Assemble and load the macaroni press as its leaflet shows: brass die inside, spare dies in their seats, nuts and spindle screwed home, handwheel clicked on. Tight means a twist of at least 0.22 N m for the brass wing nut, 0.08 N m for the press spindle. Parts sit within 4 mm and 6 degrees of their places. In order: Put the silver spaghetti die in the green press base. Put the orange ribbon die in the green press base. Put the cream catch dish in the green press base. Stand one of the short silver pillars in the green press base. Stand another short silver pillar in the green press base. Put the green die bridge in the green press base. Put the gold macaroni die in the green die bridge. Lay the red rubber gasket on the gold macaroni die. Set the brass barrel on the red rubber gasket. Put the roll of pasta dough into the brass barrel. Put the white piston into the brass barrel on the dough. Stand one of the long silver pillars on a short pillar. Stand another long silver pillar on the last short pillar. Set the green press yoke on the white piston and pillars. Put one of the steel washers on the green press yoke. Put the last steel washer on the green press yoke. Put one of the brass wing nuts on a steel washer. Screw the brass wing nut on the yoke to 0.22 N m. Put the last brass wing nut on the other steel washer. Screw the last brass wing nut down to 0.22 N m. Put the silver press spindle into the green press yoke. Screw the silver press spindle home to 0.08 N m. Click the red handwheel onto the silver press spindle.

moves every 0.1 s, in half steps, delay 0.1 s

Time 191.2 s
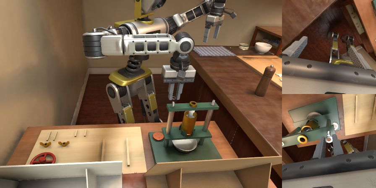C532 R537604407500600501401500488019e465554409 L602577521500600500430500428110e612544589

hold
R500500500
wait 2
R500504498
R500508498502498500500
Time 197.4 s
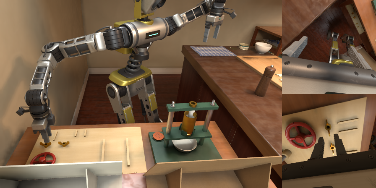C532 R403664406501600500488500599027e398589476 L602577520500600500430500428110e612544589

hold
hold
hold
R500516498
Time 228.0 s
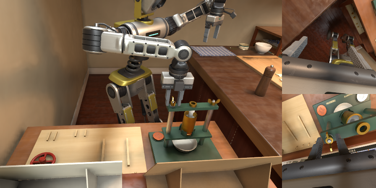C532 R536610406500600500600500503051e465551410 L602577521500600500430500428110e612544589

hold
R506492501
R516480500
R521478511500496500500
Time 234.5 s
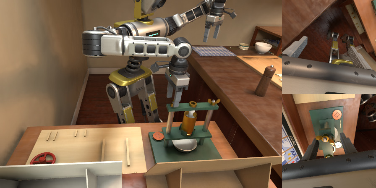C532 R536608409500600500476500597057e464553410 L602577521500600500430500428110e612544589

R502510490500466500500
R504514488500460500500
R504512490500464500500
R503508494500478500500
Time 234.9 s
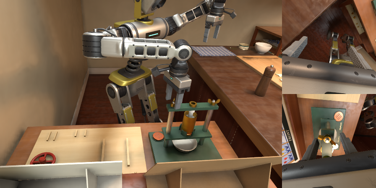C532 R537610407500600500457500590057e465555409 L602577520500600500430500429110e612544589

hold
hold
R500500500500500500460
R500500500500500500460
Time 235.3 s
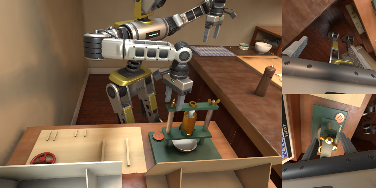C532 R537611406500600500449500586057e465556409 L602577521500600500430500429110e612544589

R500500500500500500469
hold
R500500498500508500500
R500500498500538500493
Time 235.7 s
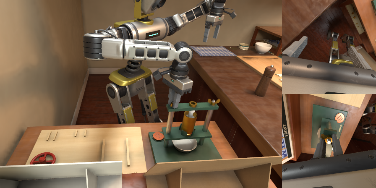C532 R537611406500600500448500586018e465556409 L602577521500600500430500429110e612544589

R500500498500568500500
R500500498500584500500e498490502
R500500500498586500500
R500500500498586500500
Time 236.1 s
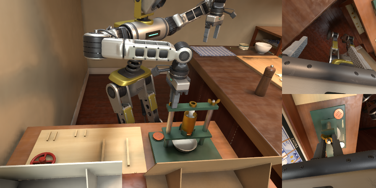C532 R537611406500600500490500599017e465555409 L602577521500600500430500429110e612544589

R500500500500580500500
R500500500500550500500
R500500500500518500500
hold
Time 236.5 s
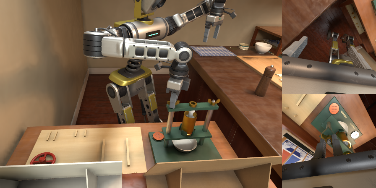C532 R537611406500600500542500591017e465554410 L602577521500600500430500428110e612544589

hold
R500500500500514500500
R500500500500526500500
R500500500500520500500
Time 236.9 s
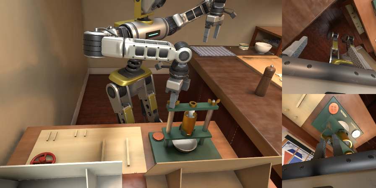C532 R537611406500600500546500589017e465554410 L602577521500600500430500428110e612544589

hold
hold
R500500500500530500500e500492502
R500500500500556500500
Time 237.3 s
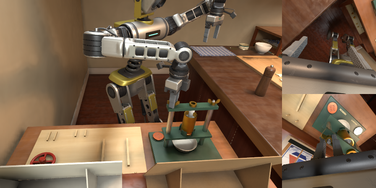C532 R537611406500600500554500584017e465554410 L602577521500600500430500428110e612544589

R500500500500542500500
hold
hold
R500498500500518500500
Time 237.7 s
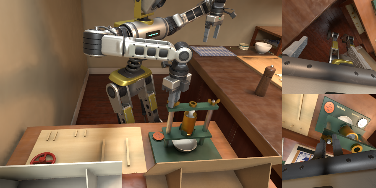C532 R537611406500600500574500567018e465553410 L602577521500600500430500428110e612544589

R500498500500532500500
R500498500500524500500
hold
hold
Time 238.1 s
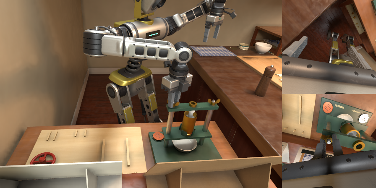C532 R537611406500600500582500557018e465553410 L602577520500600500430500428110e612544589

hold
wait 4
R500496500500516500500
R500496500500528500500
R500496500500524500500
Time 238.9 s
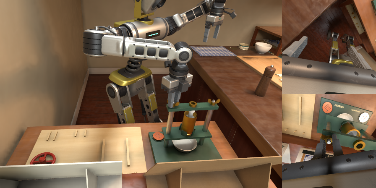C532 R537611406500600500585500553018e465553410 L602577520500600500430500428110e612544589

hold
hold
hold
hold
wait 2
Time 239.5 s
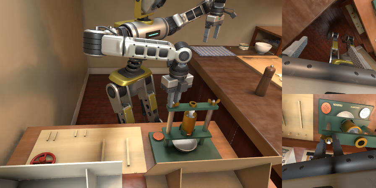C532 R537611406500600500589500545018e465553410 L602577520500600500430500428110e612544589

hold
R500496500500502500510
R500496500500502500509
R500496500
R500500500500502500500
hold
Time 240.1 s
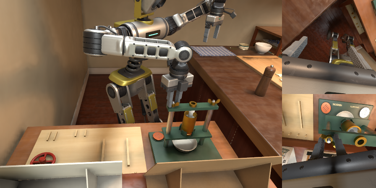C532 R537610406500600500590500544027e465552410 L602577521500600500430500428110e612544589

hold
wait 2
R500504500
R500506500
hold
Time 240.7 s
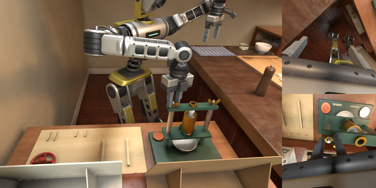C532 R537611406500600500590500544027e465553410 L602577521500600500430500428110e612544589

hold
hold
R500480500
R498460500500498500500
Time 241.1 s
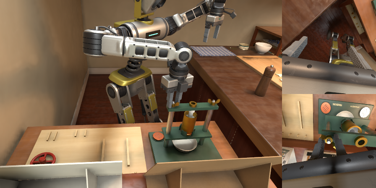C532 R537611406500600500590500544027e465553410 L602577521500600500430500428110e612544589

R488454496500492500500
R478458488500484500500
R464468482500474500500e467490507
R455482479500468500500
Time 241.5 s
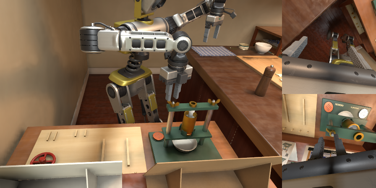C532 R533601404500600500586500552027e462551411 L602577521500600500430500428110e612544589

R451492476500468500500
R447500474500468500500
R436510470500468500500
R425520464500468500500
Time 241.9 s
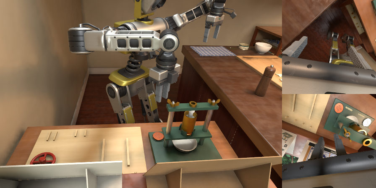C532 R522600399500600500570500571027e453552412 L602577521500600500430500429110e612544589

R417532461500470502500
R415540460500470502503
R413544462500472500500
R412544466500474500505
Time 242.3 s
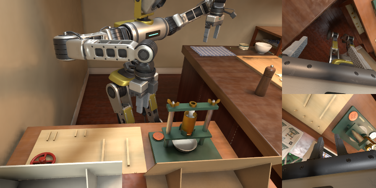C532 R501609390500600500550500587030e435562417 L602577521500600500430500428110e612544589

R412544468500474500500
R412544468500476500503
R412544470500478502500
R412544470500480502503
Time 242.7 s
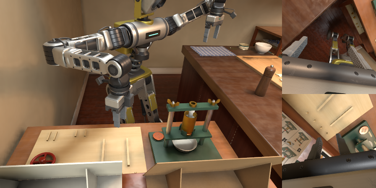C532 R484617384500600500535499594038e425568423 L602577521500600500430500428110e612544589

R412544470500482500500
R412544470498484500500
R412544470498484500500e475522529
R412544468500482500500e480522523
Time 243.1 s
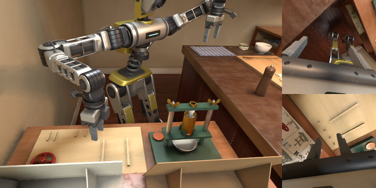C532 R464627377500600500522500597041e417573430 L602577521500600500430500428110e612544589

R414544468500480500500
R412546468500478502500
R412546468500478502500
R414544468498480500500
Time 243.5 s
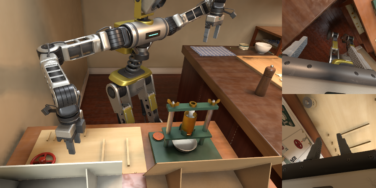C532 R445637370500600501507500600041e413576434 L602577521500600500430500429110e612544589

R416542469498482500500
R421540472500482500500
R439530476500486500500
R458520483498490502500
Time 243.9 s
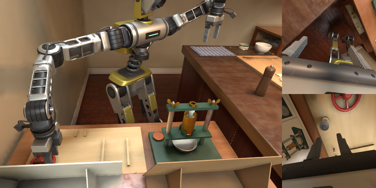C532 R427646364501600501493499600041e414575433 L602577521500600500430500429110e612544589

R477510490
hold
R500500500500500500500
hold
R500502500
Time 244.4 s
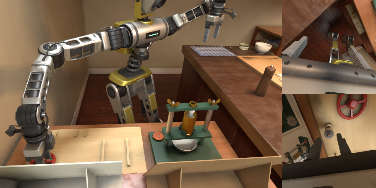C532 R423648362500600500490500600041e416575432 L602577521500600500430500428110e612544589

R500518500
R500536500
R502544500
R502542498
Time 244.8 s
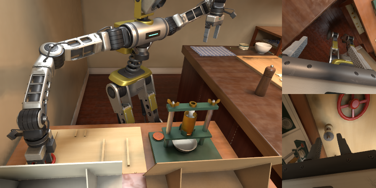C532 R423654362500600500490500600041e417574430 L602577521500600500430500428110e612544589

R500530500
R498516500
R500506500
R500502500
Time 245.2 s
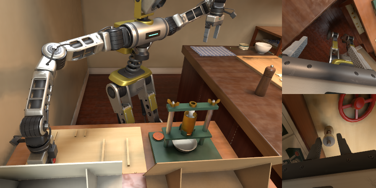C532 R423659362500600500490500600041e420574428 L602577521500600500430500428110e612544589

hold
R500500500500500500481
hold
hold
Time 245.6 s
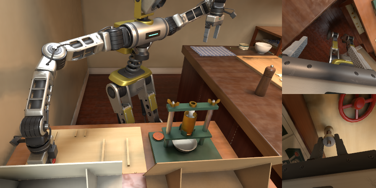C532 R423659362500600500490500600029e420574428 L602577521500600500430500428110e612544589

hold
hold
R500500500500500500490
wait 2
R500480500
R502458500
R504440501
R514432502500498500500
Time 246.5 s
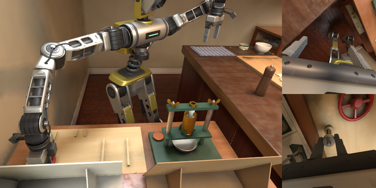C532 R423655362500600500490500600029e418574429 L602577520500600500430500428110e612544589

R544436503500494500500
R574444503500490500500
R592446504500488500500
R596446505502486500500
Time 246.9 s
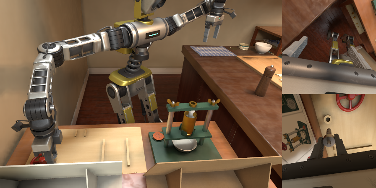C532 R432641363500600500486500599029e415574432 L602577521500600500430500428110e612544589

R596444505502486500500
R594444507500484500500
R594444509500484498500
R594442509500486498500
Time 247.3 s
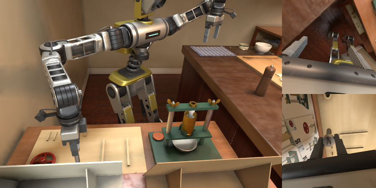C532 R453629364499600500475500597029e420572428 L602577520500600500430500428110e612544589

R593442511500488500500
R593442512500490500500
R591440514500490500500
R591440514500488500500
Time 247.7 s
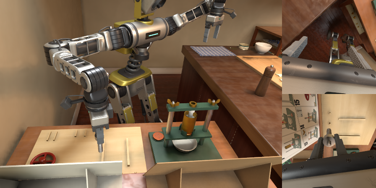C532 R474617366500600500466500594029e428568421 L602577520500600500430500428110e612544589

R590440518500486500500
R588438522500486500500
R587438528500486498500
R586440532500484498500
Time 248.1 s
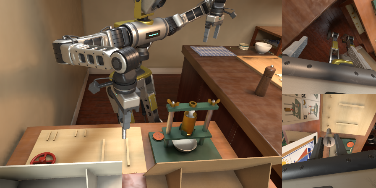C532 R493603370499600499457500590029e439562415 L602577520500600500430500428110e612544589

R586442536500484500500
R585444540500484500500e560462489
R584446545500484500500
R583452551500482500500
